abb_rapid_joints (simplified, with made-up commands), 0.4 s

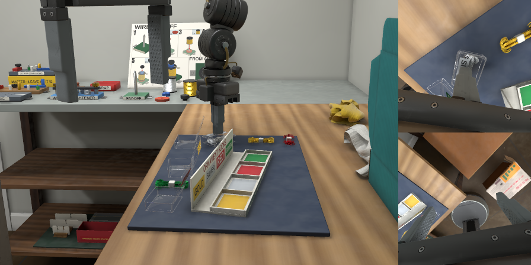R joints 43 -13 -12 68 -3 -113 20, 628 -80 1067, 0 0 -100, 0 -100 0, 110. L joints 61 63 -123 96 -32 -17 15, 323 483 841, 0 0 -100, 98 -21 0, 0. Torso joints 944. Camera 987 -378 1138, -62 74 -27, 77 64 -2
T_ROB_R: MoveAbsJ [43.3,-12.8,-11.5,68.4,-2.9,-113.1,19.8], v10, fine, tool0;
T_ROB_R: g_MoveTo 110.0;
T_ROB_L: MoveAbsJ [61.5,62.8,-122.7,95.5,-32.1,-17.4,14.9], v10, fine, tool0;
T_ROB_L: g_MoveTo 0.0;
Set_torso [944.4];

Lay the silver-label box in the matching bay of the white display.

T_ROB_R: MoveAbsJ [43.4,-12.8,-11.6,68.1,-2.9,-113.0,19.9], v10, fine, tool0;
T_ROB_L: MoveAbsJ [62.4,62.8,-122.3,95.6,-33.3,-16.9,15.2], v30, fine, tool0;
T_ROB_L: g_MoveTo 57.7;
